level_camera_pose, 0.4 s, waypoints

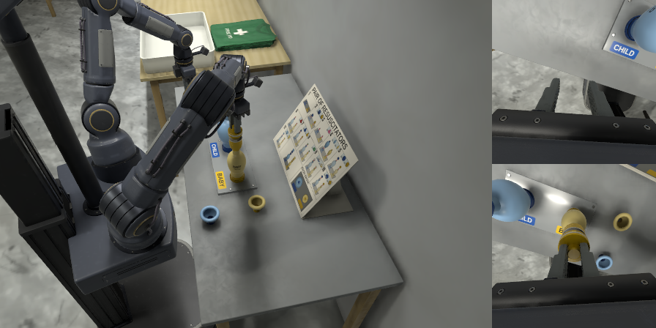R -45 763 911, 0 100 0, 58 0 -81, 18. L -236 808 1192, 0 100 0, 44 0 -90, 42. Base. Camera 1749, -1 72 70, 100 1 0
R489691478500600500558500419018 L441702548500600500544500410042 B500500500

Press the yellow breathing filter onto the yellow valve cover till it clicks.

R489695478500600500558500419007
